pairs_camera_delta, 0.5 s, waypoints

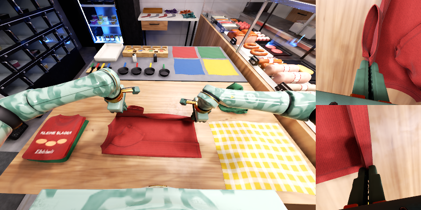R 193 67 573, 0 47 88, 3 -88 47, 4. L -165 13 521, 1 40 92, -1 92 -40, 3. Base. Head 0 52. Camera 1351, 0 -62 -78

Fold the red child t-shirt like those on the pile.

R: position x=+0 y=+19 z=-11 rotation rx=+3.4 ry=+0.0 rz=+0.1 grip=-2 | L: position x=-1 y=+55 z=-23 rotation rx=+4.8 ry=+0.1 rz=-0.1 grip=-1 | head pan=+0.1 tilt=+0.0
